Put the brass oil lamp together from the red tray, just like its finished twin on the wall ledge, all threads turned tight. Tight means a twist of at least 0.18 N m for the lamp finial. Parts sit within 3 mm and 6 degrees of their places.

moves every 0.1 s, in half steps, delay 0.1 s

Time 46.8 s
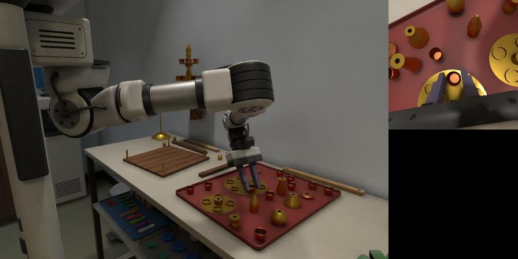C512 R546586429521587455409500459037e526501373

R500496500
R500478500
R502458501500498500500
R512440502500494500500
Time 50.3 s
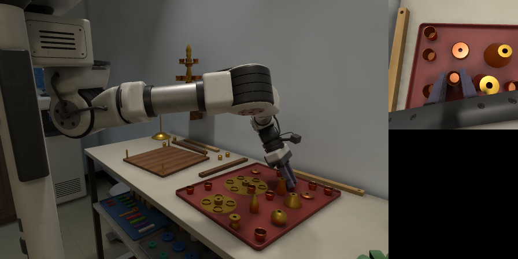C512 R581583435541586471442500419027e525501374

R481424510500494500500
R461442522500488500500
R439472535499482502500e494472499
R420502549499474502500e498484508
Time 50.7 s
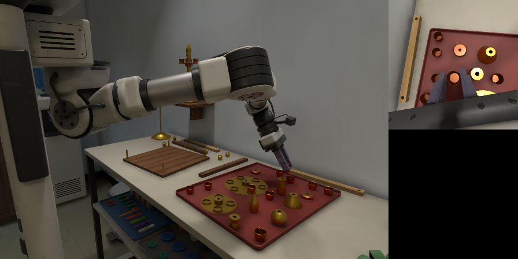C512 R573571439543587475449500414027e524494372

R407522556500470500500e501496514
R409530552500472500500e504504518
R422526546500474500500
R441520536500480500500
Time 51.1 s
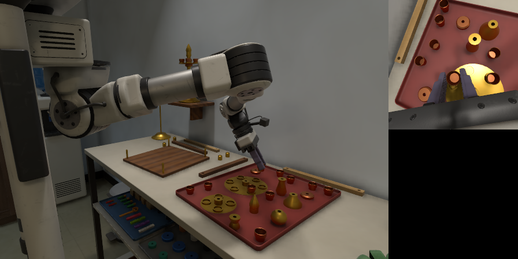C512 R555576450548586484468500405027e524494376

R460514523500488500500
R480506512
R494502503
hold
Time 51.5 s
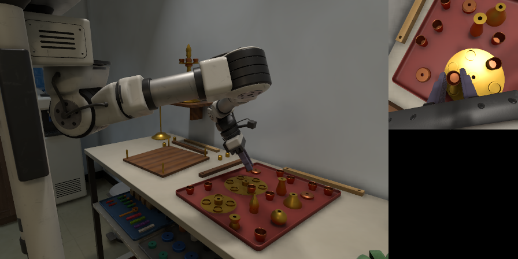C512 R549578453548586486473500404027e525495378

hold
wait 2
R523506497
R542514494
R538528494
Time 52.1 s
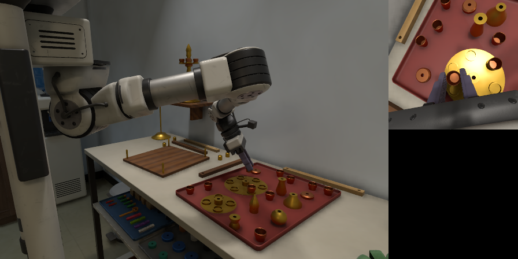C512 R553579453548586486472500404027e525496377

R518536496500498500500
R504534500e503514506
R502524501
R500512500
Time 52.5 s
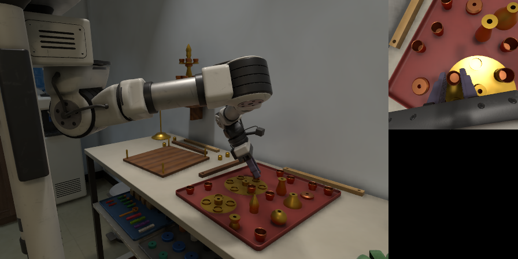C512 R556585452548586486473500404027e526499378

hold
hold
R500500500500500500510
hold
hold
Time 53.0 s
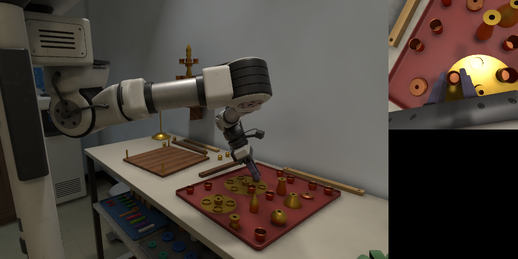C512 R556586452548586487473500404027e526500378

hold
R500496500
R500474500
R503448502500498500500
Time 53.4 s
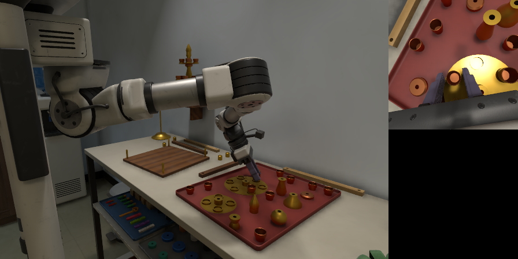C512 R556586452548587487473500404037e526499378

R520432509500488500500
R542434519500476500503
R571460533500460500500e495486488
R590490541500448500500e500506496
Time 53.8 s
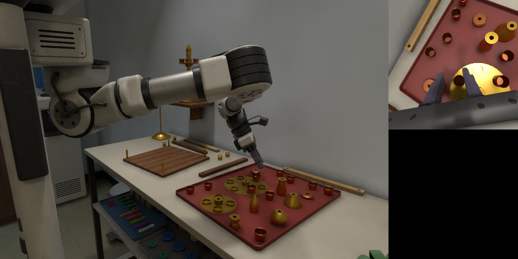C512 R562573455550587493485500401037e524493375

R591516542500446500500e505526498
R580528537500452500500e509538505
R552540526501468498500e508536507
R523544513501484498500
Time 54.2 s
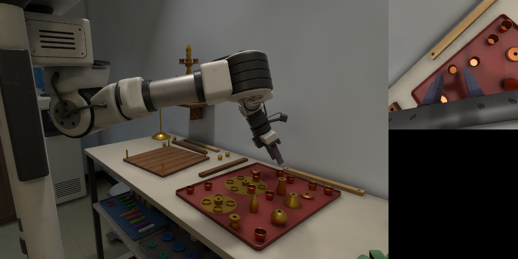C512 R580576463549587510520500402040e526499376

R507530504
R502512501500498500500
hold
hold
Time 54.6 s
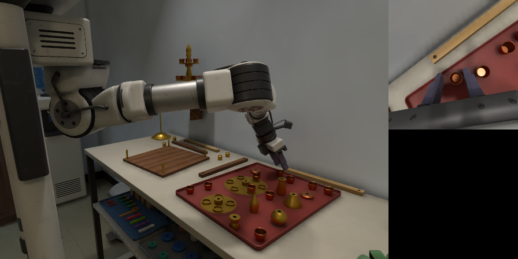C512 R582581464548587512525500403040e526502376

R499516497
R497530496
R499532497
R500526500
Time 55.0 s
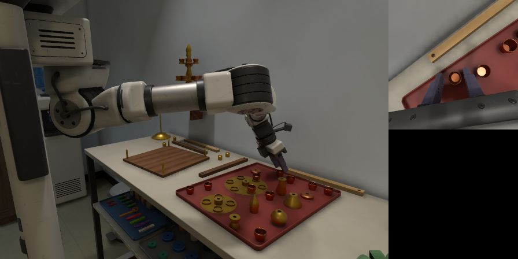C512 R581585463548587512525500403040e526504376

hold
R500506500
hold
R500500500500500500475
hold
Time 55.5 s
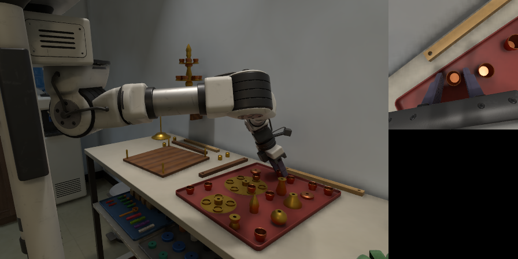C512 R581587463548587512525500403040e526506376

hold
hold
hold
hold
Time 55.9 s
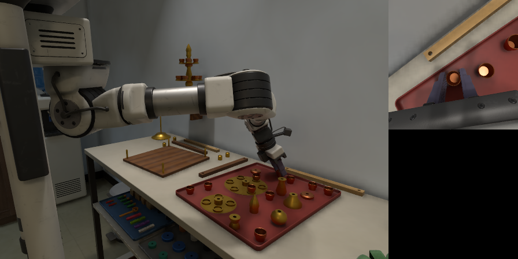C512 R581587463548587512525500403027e526506376

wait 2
R500478500
R498454499
R491430491e492456482
R480422482e488446473
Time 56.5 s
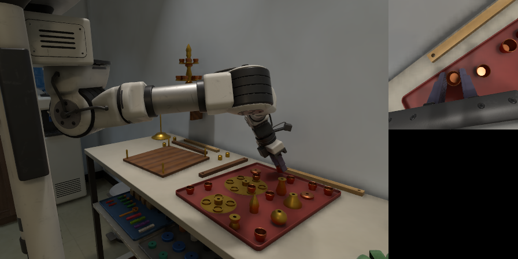C512 R581579463549586512525500403027e526501374

R461442463e484452455
R441474446e481466439
R424506430e477478426
R416524424e475482426
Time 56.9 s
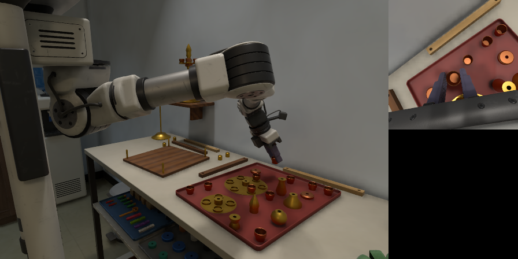C512 R569572453549586512525500403027e522493362

R415530426
R425528433
R444522448
R462516465
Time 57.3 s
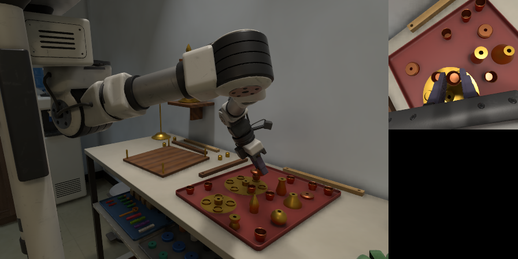C512 R554577439549586512525500403027e517491349

R479510484
hold
hold
hold
hold
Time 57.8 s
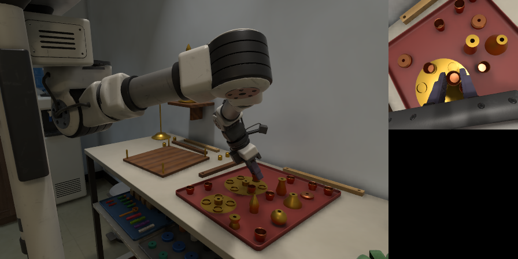C512 R551578437548587512525500403027e516492348

R521506507
R540514515
R534528512
R518536505
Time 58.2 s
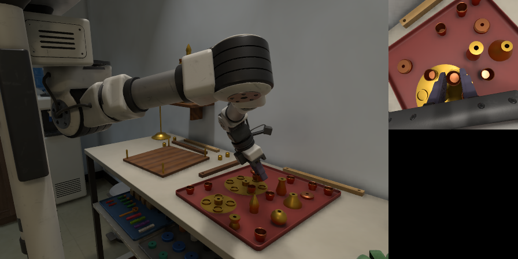C512 R557581439548587512525500403027e518495350

R505532503
R502524501e505510507
hold
R498504499
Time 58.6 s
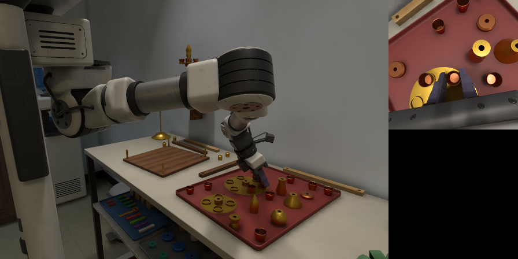C512 R558586439548587512525500403027e519497351

hold
hold
R500500500500500500510
hold
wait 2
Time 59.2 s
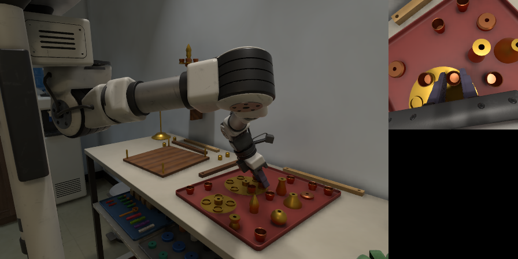C512 R558586439549587512525500403030e519498351

hold
hold
R500496500
R500474500
R504450500
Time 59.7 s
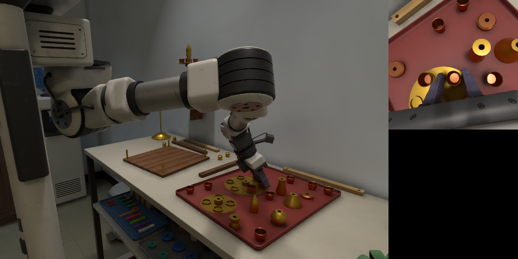C512 R558586439548587512525500403037e519496351

R519434506
R541434516500500500503
R577460531
R601490540e523514549
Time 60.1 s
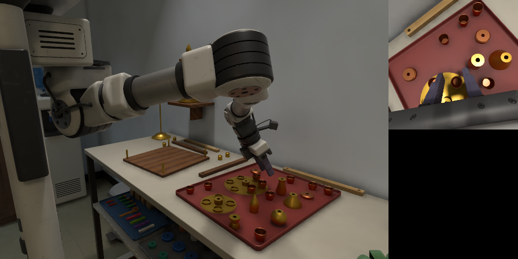C512 R564573441549586512525500403037e518491353

R604516539e528532557
R587528532e523534549
R554538518
R525542509
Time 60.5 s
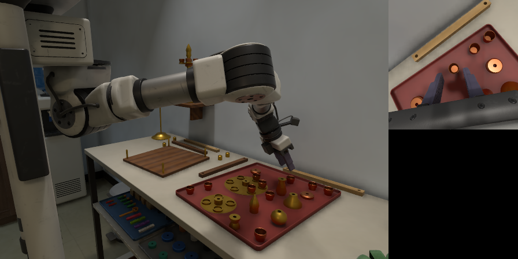C512 R584576449548587512525500403040e523497364

R507530504
hold
hold
hold
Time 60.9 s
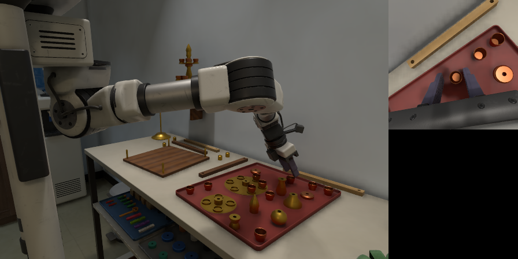C512 R585581449549586512525500403040e524500365

R502516497
R503528495
R502532497
R500524500
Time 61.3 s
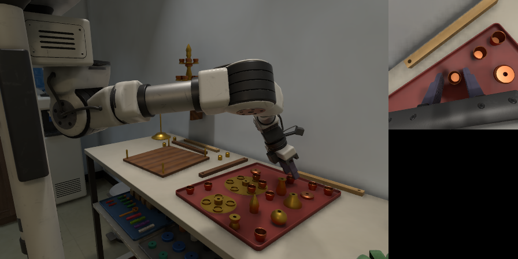C512 R586585449549587512525500403040e524503364

R500514500
R500504500
R500500500
R500500500500500500475
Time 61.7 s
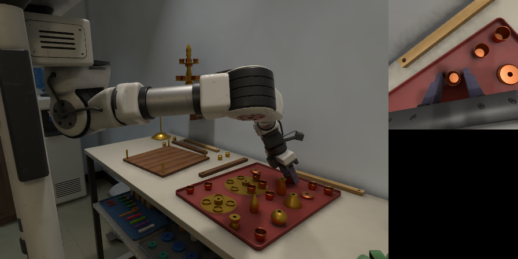C512 R586587449549586512525500403040e524504365

R500500500
hold
hold
hold
hold
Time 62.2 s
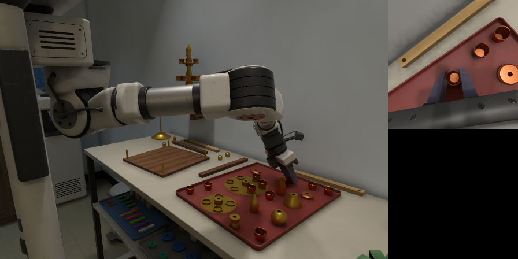C512 R586587449549586512525500403027e524504365

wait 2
R500472500
R497444501
R483422502e488446489
R463422505
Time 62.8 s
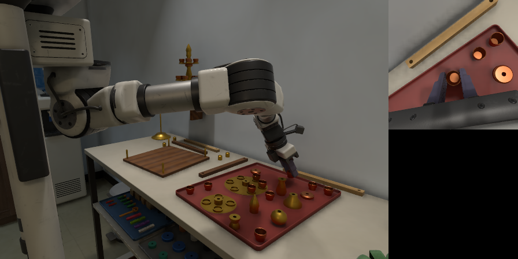C512 R584578449549586513525500403027e523498363

R429450513
R396486518
R377514519e496484503
R372524520e501490514
